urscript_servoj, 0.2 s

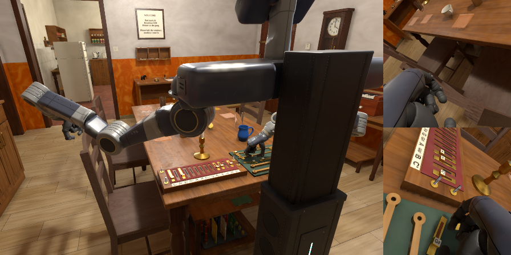R joints 78 63 -105 92 95 -56 -63, 412 -243 801, 0 0 -100, 33 94 0, 14, tips 17 27 107, 17 67 108, 7 44 74, -10 40 66, -21 39 59. L joints 51 72 11 42 28 -107 -73, 491 587 1013, 0 -1 -100, -88 47 0, 13, tips 17 -27 107, 17 -67 108, 6 -43 74, -10 -40 66, -21 -39 60. Torso joints 575. Base. Camera -449 394 1375, 88 -30 -36, -32 -95 -1
servoj([1.3650, 1.0981, -1.8336, 1.6099, 1.6618, -0.9835, -1.1054]) # right
rq_move(219) # right
set_thumb([0.017, 0.027, 0.107]) # right
set_index([0.017, 0.067, 0.108]) # right
set_middle([0.007, 0.044, 0.074]) # right
set_ring([-0.010, 0.040, 0.066]) # right
set_little([-0.021, 0.039, 0.059]) # right
servoj([0.8865, 1.2597, 0.1879, 0.7311, 0.4869, -1.8643, -1.2725]) # left
rq_move(220) # left
set_thumb([0.017, -0.027, 0.107]) # left
set_index([0.017, -0.067, 0.108]) # left
set_middle([0.006, -0.043, 0.074]) # left
set_ring([-0.010, -0.040, 0.066]) # left
set_little([-0.021, -0.039, 0.060]) # left
set_torso([0.575])
set_base([0.000, 0.000, 0.0000])

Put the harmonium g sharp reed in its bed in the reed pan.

servoj([1.3589, 1.0832, -1.8515, 1.5880, 1.6581, -0.9644, -1.1224]) # right
rq_move(221) # right
set_thumb([0.017, 0.028, 0.107]) # right
set_middle([0.007, 0.043, 0.073]) # right
set_little([-0.022, 0.039, 0.059]) # right
set_middle([0.006, -0.044, 0.074]) # left
